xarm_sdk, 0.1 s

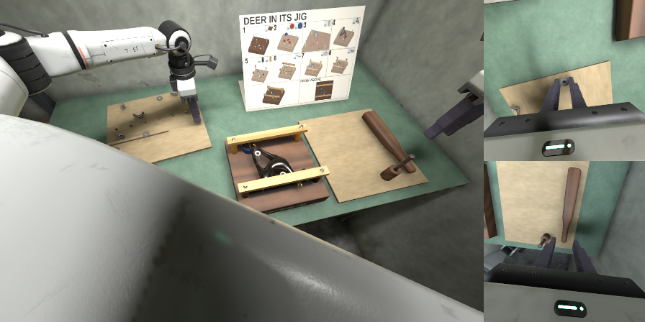R 630 -298 163, 0 0 -100, 61 -79 0, 44. L 506 382 39, 0 0 -100, -79 -61 0, 23. Base. Head 25 59. Camera 131 29 542, 46 22 -86, 42 -91 0
right.set_servo_cartesian([629.5, -297.7, 163.0, 179.9, 0.3, 37.8])
right.set_gripper_position(292)
left.set_servo_cartesian([505.9, 381.8, 39.0, -180.0, 0.0, -52.4])
left.set_gripper_position(151)
base.move(0.0, 0.0, 0.0)
head.move(25.0, 59.2)

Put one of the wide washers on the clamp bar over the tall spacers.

right.set_servo_cartesian([629.5, -298.0, 162.7, 179.9, 0.3, 37.8])
left.set_servo_cartesian([509.2, 341.5, 59.0, -180.0, 0.0, -52.4])
left.set_gripper_position(0)
